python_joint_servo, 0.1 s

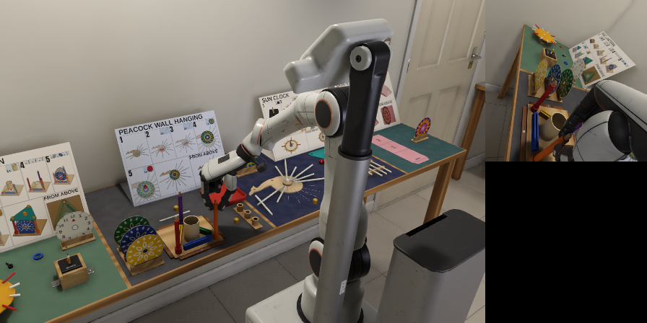R joints 10 4 122 37 60 -121, 534 69 144, 5 7 -100, 50 86 9, 1, tips 22 49 176, 23 79 178, 9 64 89, -15 61 79, -31 59 72. Torso joints 463. Base. Camera -440 625 923, 73 -49 -48, -55 -84 2
arm.servo_j([0.181, 0.078, 2.124, 0.649, 1.053, -2.105])
arm.gripper.move(0.001)
arm.move_thumb(0.022, 0.049, 0.176)
arm.move_index(0.023, 0.079, 0.178)
arm.move_middle(0.009, 0.064, 0.089)
arm.move_ring(-0.015, 0.061, 0.079)
arm.move_little(-0.031, 0.059, 0.072)
torso.move(0.463)
base.move(0.000, 0.000, 0.000)

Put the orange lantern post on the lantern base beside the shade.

arm.servo_j([0.183, 0.087, 2.129, 0.662, 1.043, -2.119])
arm.gripper.move(0.000)
arm.move_thumb(0.024, 0.062, 0.172)
arm.move_index(0.025, 0.067, 0.173)
arm.move_middle(0.009, 0.063, 0.089)
arm.move_ring(-0.014, 0.060, 0.079)
arm.move_little(-0.030, 0.059, 0.073)
